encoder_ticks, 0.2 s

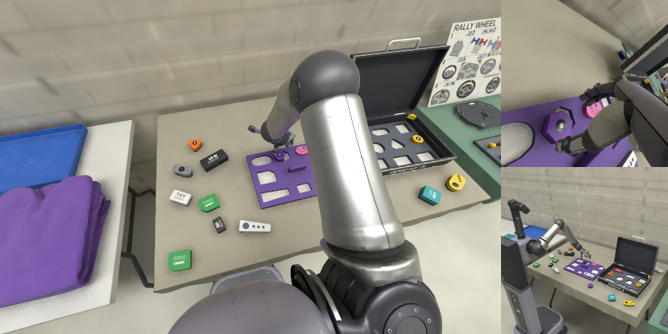R joints 122 3 0 95 96 31 -48, 544 -253 75, 0 0 -100, 53 -85 0, 64, tips 13 0 104, 20 75 106, 5 77 105, -8 34 55. Torso joints 744. Base. Head -14 57. Camera 119 -18 663, 52 -13 -84, -25 -97 0
3432,2082,2043,3125,3135,2400,1497,64,13,0,104,20,75,106,5,77,105,-8,34,55,744,0,0,2048,1885,2699

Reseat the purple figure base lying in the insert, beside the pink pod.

3400,2071,2049,3112,3148,2417,1538,61,13,6,104,20,81,106,5,73,105,-8,34,54,744,0,0,2048,1885,2699
